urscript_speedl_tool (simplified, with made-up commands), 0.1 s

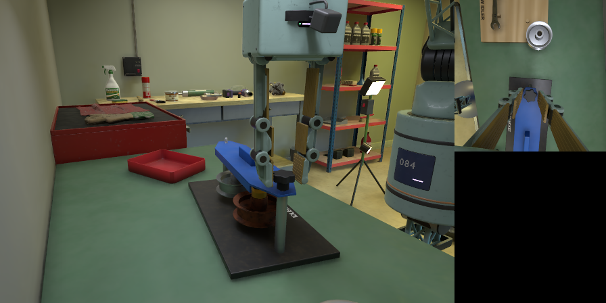R 87 153 443, 0 100 0, -98 0 -22, 44. Camera 314, 0 28 96, 100 0 0

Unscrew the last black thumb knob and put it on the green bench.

speedl(in_tool([0.000, 0.000, 0.000, 0.00, 0.00, 0.37]), a=5)
rq_move(249)
